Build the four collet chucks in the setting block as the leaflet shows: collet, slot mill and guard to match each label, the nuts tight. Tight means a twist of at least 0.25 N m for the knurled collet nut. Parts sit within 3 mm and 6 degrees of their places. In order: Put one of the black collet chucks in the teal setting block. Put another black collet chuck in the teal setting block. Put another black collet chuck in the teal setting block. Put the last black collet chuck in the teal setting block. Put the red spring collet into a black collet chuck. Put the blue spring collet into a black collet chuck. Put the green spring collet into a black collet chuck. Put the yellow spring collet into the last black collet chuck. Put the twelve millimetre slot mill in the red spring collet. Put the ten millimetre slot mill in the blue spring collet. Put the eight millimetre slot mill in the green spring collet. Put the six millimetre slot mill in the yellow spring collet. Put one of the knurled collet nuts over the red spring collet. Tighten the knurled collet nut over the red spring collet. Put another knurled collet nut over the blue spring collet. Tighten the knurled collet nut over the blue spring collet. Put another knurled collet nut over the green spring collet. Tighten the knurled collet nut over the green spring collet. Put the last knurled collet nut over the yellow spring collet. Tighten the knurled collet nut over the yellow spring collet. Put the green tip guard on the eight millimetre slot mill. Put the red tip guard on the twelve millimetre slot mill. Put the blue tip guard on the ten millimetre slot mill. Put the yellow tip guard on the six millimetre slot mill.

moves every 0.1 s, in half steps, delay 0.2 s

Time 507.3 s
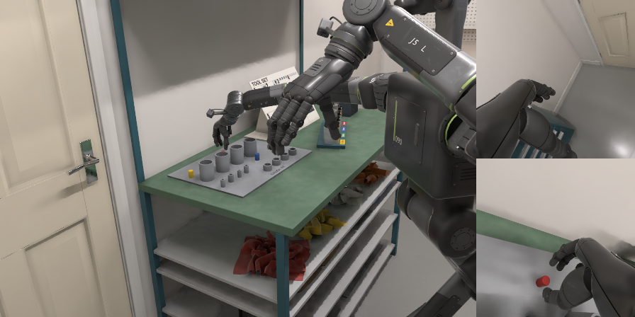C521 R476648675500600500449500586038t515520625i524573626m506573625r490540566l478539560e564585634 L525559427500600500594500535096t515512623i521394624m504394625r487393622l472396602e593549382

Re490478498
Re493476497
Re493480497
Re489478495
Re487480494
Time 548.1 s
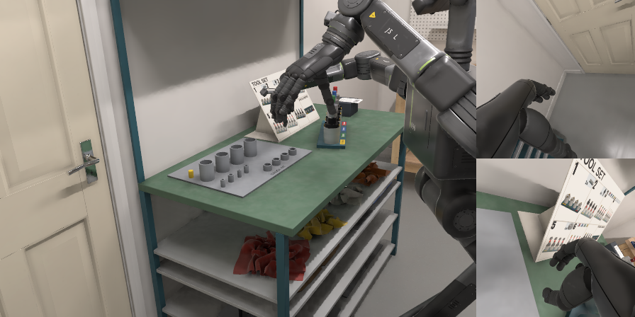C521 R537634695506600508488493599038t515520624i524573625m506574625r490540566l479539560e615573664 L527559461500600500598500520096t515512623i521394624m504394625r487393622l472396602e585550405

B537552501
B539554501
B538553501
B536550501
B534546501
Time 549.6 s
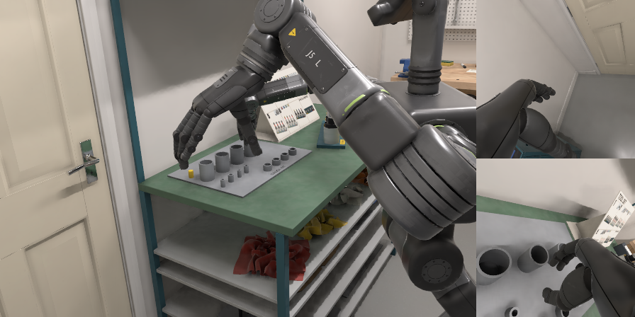C521 R499634648506600508486493599038t515520624i524573625m506573625r490540566l479539560e578573618 L490558414500600499598500520096t515512623i521394624m504394625r487393622l472396602e548549359

hold
hold
hold
E495498
E474492
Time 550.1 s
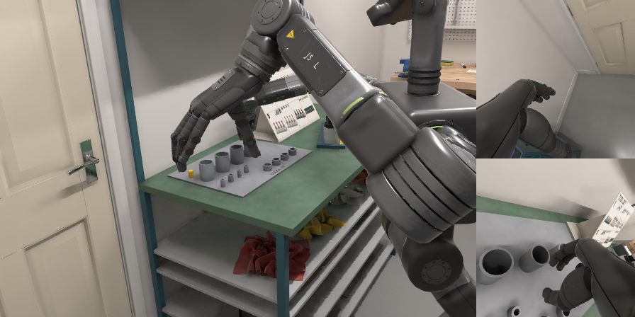C521 R499634647506599508486493599038t515520624i524573625m506573625r490540566l479539560e577573617 L489559413500600500598500520096t515512623i521394624m504394625r487393622l472396602e548550359

E446484
E422477
E418475
E436481
hold
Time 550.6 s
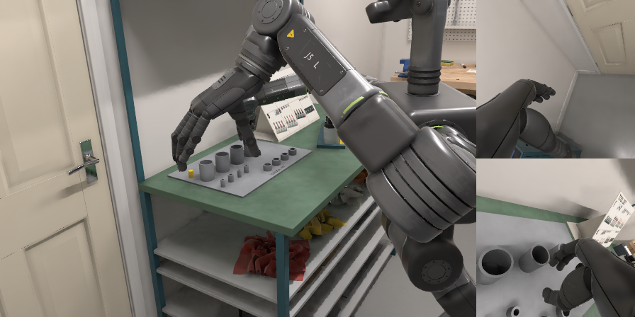C521 R499634647506599508486493599038t515520624i524573625m506574625r490540566l479539560e577573617 L489559413500600500598500520096t515512623i521394624m504394625r487393622l472396602e548549359

hold
hold
hold
hold
hold
R497498497
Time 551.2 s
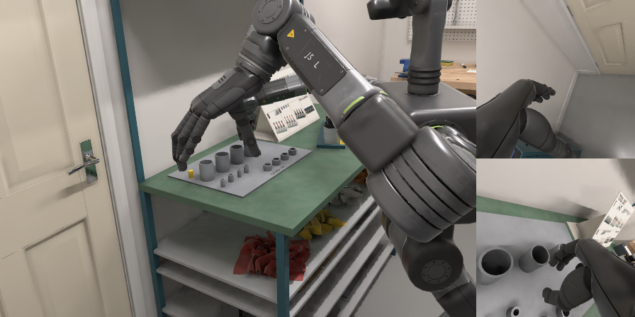C521 R499634647506599508486493599038t515520624i524573625m506573625r490540566l479539560e577573618 L489559413500600500598500520096t515512623i521394624m504394625r487393622l472396602e548549359

R482498492500498500500
R461500485499494502500
R432504477497488501500
R413508470497482503500
R398508465495476502500
R394508464494472504500
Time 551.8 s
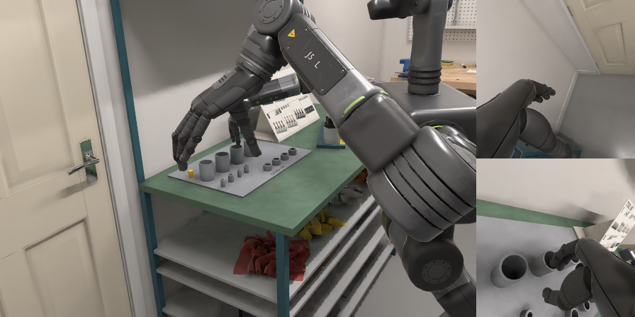C521 R489635644505600507481494598038t515520624i524573625m506573625r490540566l479539560e571572616 L490559413500600500598500520096t515512623i521394624m504394625r487393622l472396602e548549359

R390506464494470504500
R393508466494472504500
R394514464494474504500
R403522467496476505500
R430536476497482503500
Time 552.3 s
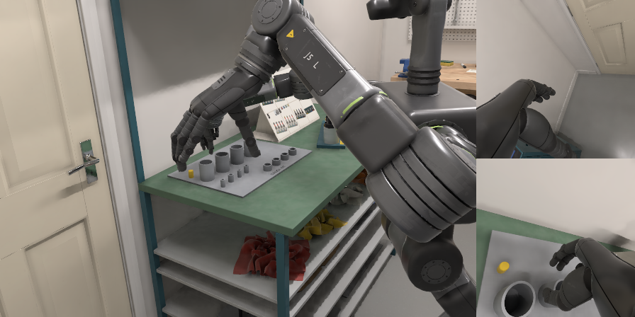C521 R462638636502600502458499591038t515520624i524573625m506574625r490540566l479539560e552573608 L489559413500600500598500520096t515512623i521394624m504394625r487393622l472396602e548549359

R460546486499490502500
R485540495499496502500
R498524499
hold
hold
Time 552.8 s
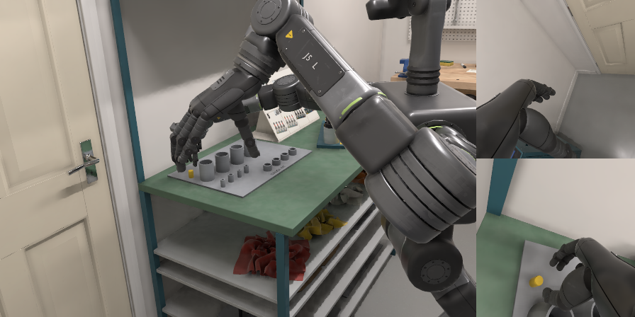C521 R449648631501600500449501586038t515520624i524573625m506574625r490540566l479539560e538579598 L489559413500600500598500520096t515512623i521394624m504394625r487393622l472396602e548550359

hold
hold
hold
hold
hold
hold
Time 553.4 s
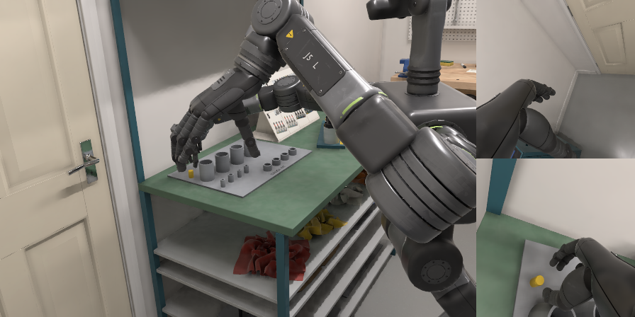C521 R449648631500600500449500586038t515520624i524573625m506574625r490540566l479539560e538580598 L489559413500600500598500520096t515512623i521394624m504394625r487393622l472396602e548550359

R499494491500498500500
R493492483500496500500
R491494482
R495500490
hold
R503500499
hold
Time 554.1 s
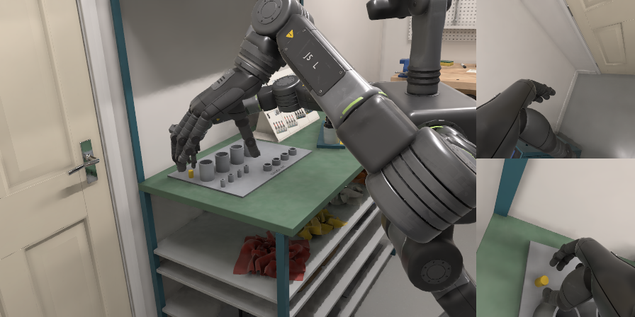C521 R447648629500600500447500585038t515520624i524573625m506573625r490540566l479539560e537580597 L489559413500600500598500520096t515512623i521394624m504394625r487393622l472396602e548550359

hold
hold
R503508499
R503520499
R501532498
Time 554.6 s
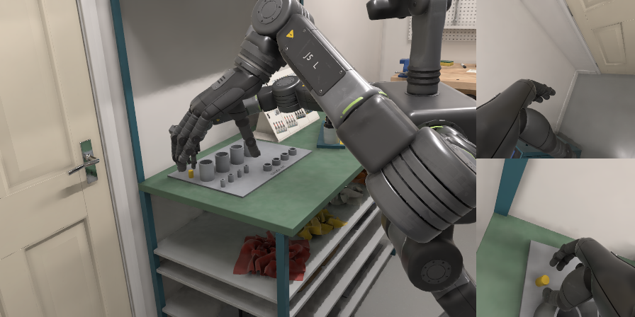C521 R447648629500600500447500585038t515520624i524573625m506574625r490540566l479539560e537580597 L489559413500600500598500520096t515512623i521394624m504394625r487393622l472396602e548549359

R501538498502498501500
R501532496
R503520499
R503506499
hold
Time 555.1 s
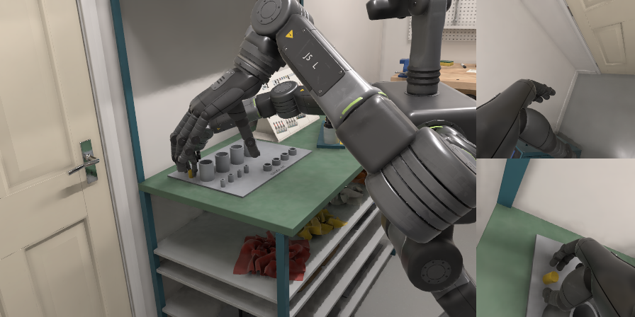C521 R447657628500600501447500585038t515520624i524573625m506574625r490540566l479539560e536584595 L489559413500600500598500520096t515512623i521394624m504394625r487393622l472396602e548550359

R503498499
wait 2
Rt500505500i500495500m500495500
hold
Ri500495500m500495500
Rt500504500i500495500m500495500
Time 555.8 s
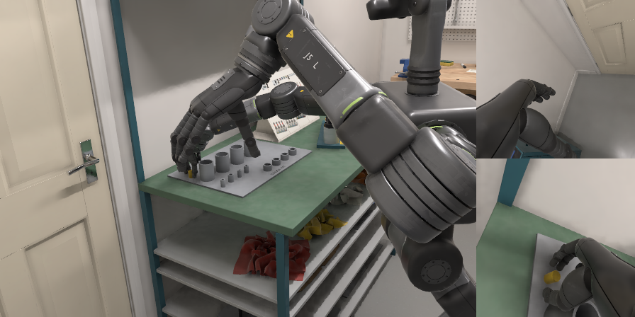C521 R447657628500600501447500585036t515521624i524572625m506572625r490540566l479539560e536585595 L489559413500600500598500520096t515512623i521394624m504394625r487393622l472396602e548549359

Ri500495500m500495500
Rt500504500i500495500m500495500
Rt500504500i500495500m500495500
Rt500504500i500495500m500495500
Rt500504500i500495500m500495500
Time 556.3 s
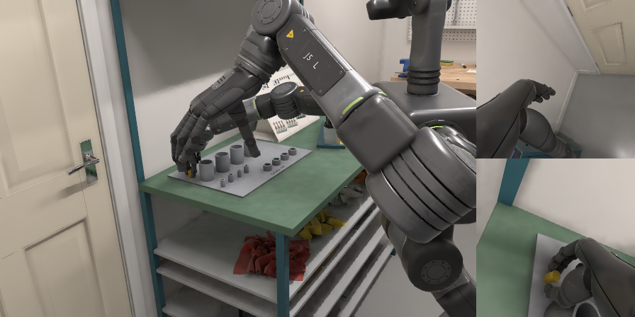C521 R447657628500600501447500585021t515528624i524563625m506564625r490540566l479539560e536585595 L489559413500600500598500520096t515512623i521394624m504394625r487393622l472396602e548549359

Rt500504500i500495500m500495500
Rt499500500i500498500m500499500
Rt500506498i499498498m500498498l500500499
Rt501512496i499496498m500495497r500500497l501500497
Rt502515495i499494498m500494497
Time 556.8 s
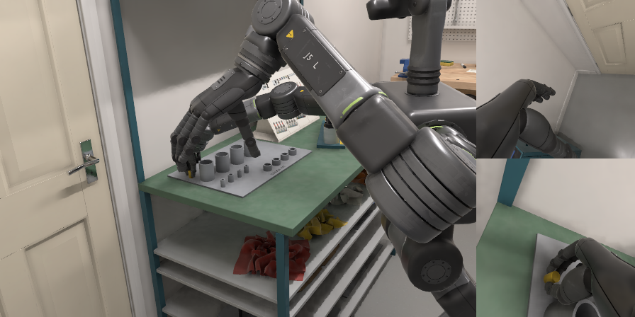C521 R447657628500600501447500585013t515531625i524558626m506559626r490540566l479539560e536585595 L489559413500600500598500520096t515512623i521394624m504394625r487393622l472396602e548549359

Rt502513496r500500497l501501497
Ri498492497m499493497r500500497l501501497
R503492499
R503486499r500500497l500500498
R502476501
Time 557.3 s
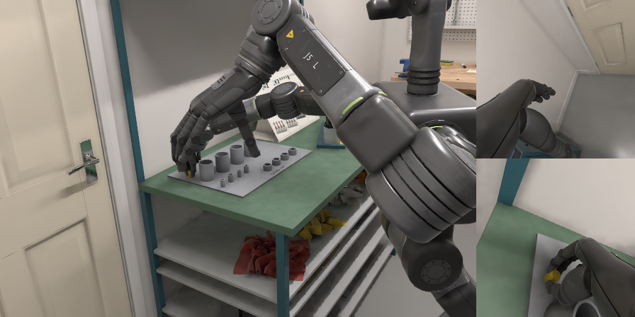C521 R447657628500600501447500585010t515533624i524558625m506558625r490540561l479540555e536585595 L489559413500600500598500520096t515512623i521394624m504394625r487393622l472396602e548550359

R502464501i499493498r500501497l500500498
R501462498
R501470498e501480503
R501484498r499501498l500501499
hold
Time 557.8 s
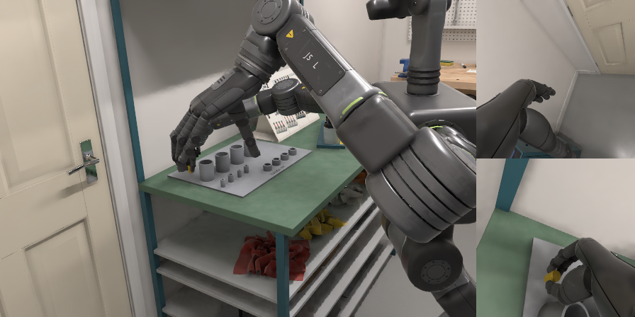C521 R447652629500600501447499585010t515533624i524558625m505558625r490541558l479540553e537582596 L489559413500600500598500520096t515512623i521394624m504394625r487393622l472396602e548549359

R503496499
Rr500502499l500501499
hold
R503494499
R504476499500504500500
